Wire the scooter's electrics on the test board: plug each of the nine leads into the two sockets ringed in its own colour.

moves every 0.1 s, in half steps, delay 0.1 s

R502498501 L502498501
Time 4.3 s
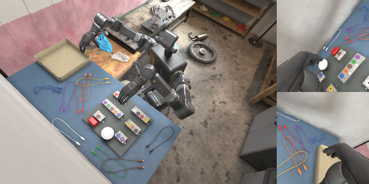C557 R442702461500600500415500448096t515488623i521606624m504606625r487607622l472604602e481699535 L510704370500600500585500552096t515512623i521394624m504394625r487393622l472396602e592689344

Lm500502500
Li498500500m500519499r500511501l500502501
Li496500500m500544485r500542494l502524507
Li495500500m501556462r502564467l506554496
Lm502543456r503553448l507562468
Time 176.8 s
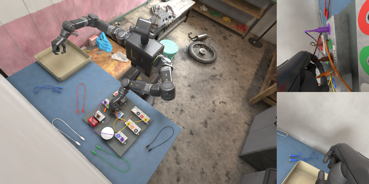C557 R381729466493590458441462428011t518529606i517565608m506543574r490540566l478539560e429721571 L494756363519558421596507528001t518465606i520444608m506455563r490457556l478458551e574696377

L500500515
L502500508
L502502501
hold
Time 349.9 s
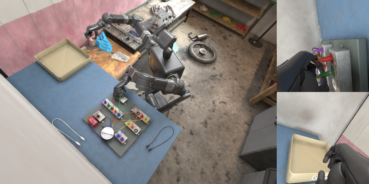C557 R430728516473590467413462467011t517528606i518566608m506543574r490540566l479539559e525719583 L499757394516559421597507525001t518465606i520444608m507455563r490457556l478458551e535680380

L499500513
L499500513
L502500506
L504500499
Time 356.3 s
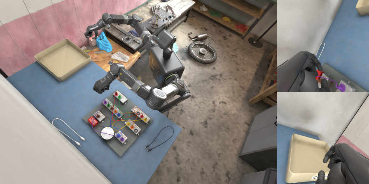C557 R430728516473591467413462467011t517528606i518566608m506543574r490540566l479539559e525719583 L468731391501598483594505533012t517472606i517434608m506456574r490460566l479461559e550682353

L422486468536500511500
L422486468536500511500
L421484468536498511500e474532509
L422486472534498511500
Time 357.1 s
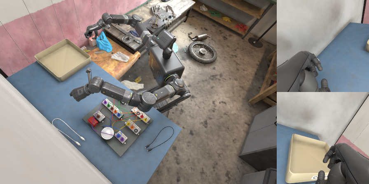C557 R430728516473591467413462467011t517528606i518566608m506543574r490540566l479539559e525719583 L433725379487594532593500536012t517472606i517434608m506456574r490460566l479461559e539697356

L484494494
L495496497502500501500
hold
hold
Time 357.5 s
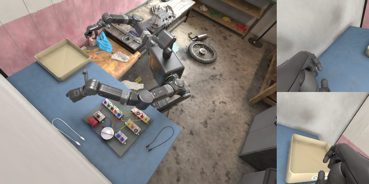C557 R430728516473590467413462467011t517528606i518566608m506543574r490540566l479539559e525719583 L429724378486592536593500536012t517472606i517434608m506456574r490460566l479461559e535699360

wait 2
B500499502
B500497509
B500495519
B500493528
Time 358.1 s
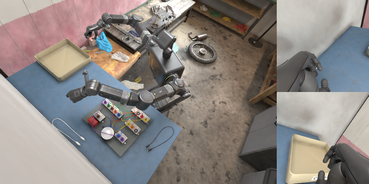C557 R430728516473590467414462467011t517528606i518566608m506543574r490540566l479539559e524719582 L429724377486592536593500537012t517472606i517434608m506456574r490460566l479461559e536700360

B500490536
B500488545
B500486553
B500484559
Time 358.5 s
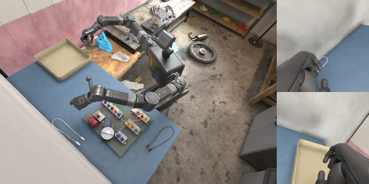C557 R423728501477590464418462457011t517528606i518566608m506543574r490540566l479539559e510719578 L438724363482592534588500547012t517472606i517434608m506456574r490460566l479461559e546700358

B501482565
B501481570
B501480575
B501479578
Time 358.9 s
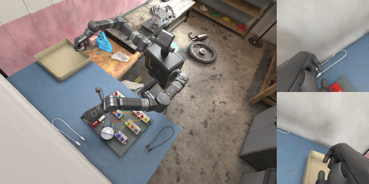C557 R416728478483590461426462444011t517528606i518566608m506543574r490540566l479539559e486719566 L454724345476592531579500561012t517472606i517434608m506456574r490460566l479461559e564699358

B501479579
B501478581
B501478579
B501478580
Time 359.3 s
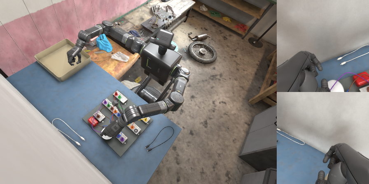C557 R414728439494591458444462427011t517528606i518566608m506543574r490540566l479539559e460719545 L486724321469592523560500580012t517472606i517434608m506456574r490460566l479461559e586700362

B501479578
B501480574
B501482569
B500483564
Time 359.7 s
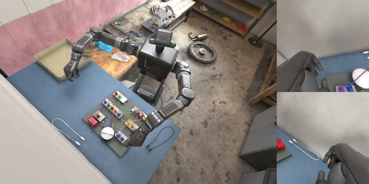C557 R419728409503590458460462416011t517528606i518566608m506543574r490540566l479539559e439719520 L514724309465592516542500591012t517472606i517434608m506456574r490460566l479461559e606700371

B500484559
B500486552
B500488543
B500490535
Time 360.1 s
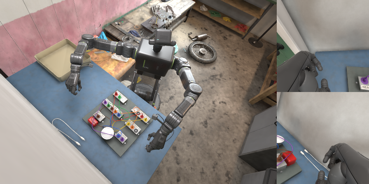C557 R430728381512591459479462410011t517528606i518566608m506543574r490540566l479539559e429719497 L545724303462592508522500598012t517472606i517434608m506456574r490460566l479461559e619700381

B500493527
B500496517
B500498508
hold
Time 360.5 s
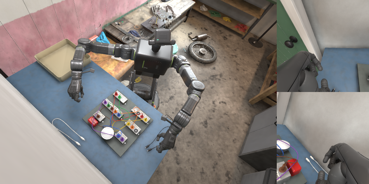C557 R437728370515591460486462408011t517528606i518566608m506543574r490540566l479539559e425719486 L557724302462592505514500599012t517472606i517434608m506456574r490460566l479461559e625700387

hold
L502518506
L503542510
L503576512
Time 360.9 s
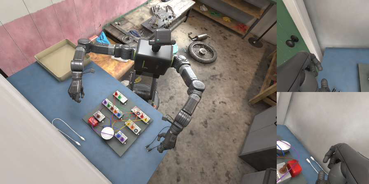C557 R437728370515590460487462408011t517528606i518566608m506543574r490540566l479539559e425719486 L558725303462592505513500599012t517472606i517434608m506456574r490460566l479461559e626700387

L500596516
L501610518e532544497
L501604518e524540497
L502592514e516540498
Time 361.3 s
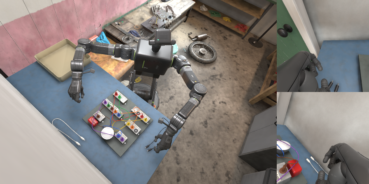C557 R437728370515590460487462408011t517528606i518566608m506543574r490540566l479539559e425719486 L557745306462592505513500599012t517472606i517434608m506456574r490460566l479461559e633709386

L501578510500502500500e508536498
L502554506
L501532504
L503514503
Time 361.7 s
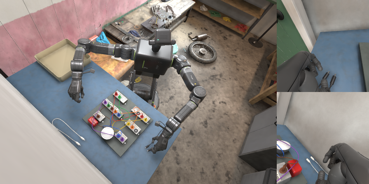C557 R437728370515590460487462408011t517528606i518566608m506543574r490540566l479539559e425719486 L557762308462592505514500599012t517472606i517434608m506456574r490460566l479461559e636716386

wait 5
L502498501
hold
hold
L500506492501504502500
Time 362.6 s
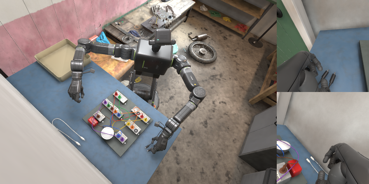C557 R437728370515590460487462408011t517528606i518566608m506543574r490540566l479539559e425719486 L557764308462592505514500599012t517472606i517434608m506456574r490460566l479461559e636717386

L497514482501508502500
L494520479501510502500
L494520479500510500500
L499526488500508500500
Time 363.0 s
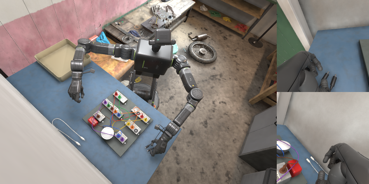C557 R437728370515591460487462408011t517528606i518566608m506543574r490540566l479539559e425719486 L556768304461592508520500598012t517472606i517434608m506456574r490460566l479461559e632720385

L501532498
L502532501
L502526501
L501520502
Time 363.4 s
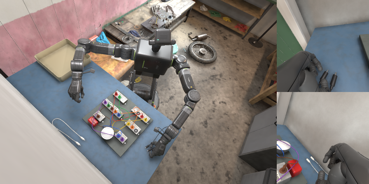C557 R437728370515590460487462408011t517528606i518566608m506543574r490540566l479539559e425719486 L556774303462592509522500597012t517472606i517434608m506456574r490460566l479461559e629725384

L501510502
L501504502
hold
hold
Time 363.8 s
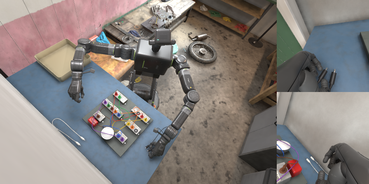C557 R437728370515590460487462408011t517528606i518566608m506543574r490540566l479539559e425719486 L556777303462592509522500597012t517472606i517434608m506456574r490460566l479461559e629727384

L503498503t500497500i500502500
Lt500495500i500505500
L502496501
Li501505500
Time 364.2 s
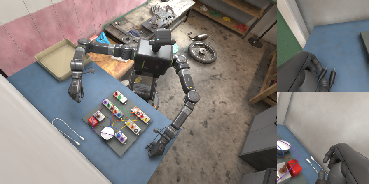C557 R437728370515590460487462408011t517528606i518566608m506543574r490540566l479539559e425719486 L556777303462592509522500597008t517469606i518436608m506456574r490460566l479461559e629727384

Li501505500
Lt500498500i501505500
Lt500501499i500502499
Lt501496498i501505497m500500498r500500498l500500499
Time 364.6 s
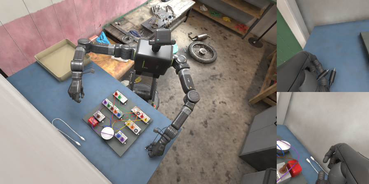C557 R437728370515590460487462408011t517528606i518566608m506543574r490540566l479539559e425719486 L556776303462592509522500597004t517467606i519441608m506456574r490460566l479461559e629727384

Lt501493497i501507496m500500497r500500497l500500497
Lt501492497i501507497m500500497l501500497
Li501506497m500500497r500500497
Li501507497m500500497r500500497l501499498
